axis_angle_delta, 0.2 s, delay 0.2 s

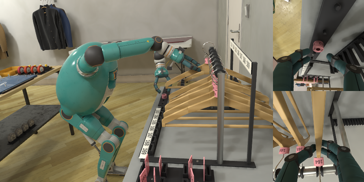R 711 -287 234, 81 9 -58, -10 100 3, 6, tips 0 -12 145, 12 11 147, -12 10 146. L 491 -19 26, 17 -51 -84, 95 31 0, 41, tips 0 30 146, 12 -29 147, -12 -29 147. Base. Camera 752 -1447 547, -28 90 -33, 96 26 -10

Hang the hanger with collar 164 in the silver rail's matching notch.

right position: 1.7 0.0 -2.5; rotation: -0.12 -0.99 -0.12 0.3; gripper: 0.0; thumb: 0.0 2.6 -1.5; index: 0.0 -2.1 -0.9; middle: 0.0 -2.3 -1.3
left position: 0.0 -0.1 -2.0; rotation: -0.63 0.23 -0.74 0.3; gripper: 4.1; thumb: 0.0 0.0 0.0; index: 0.0 0.0 0.0; middle: 0.0 0.0 0.0
base: 0.0 0.0 0.0
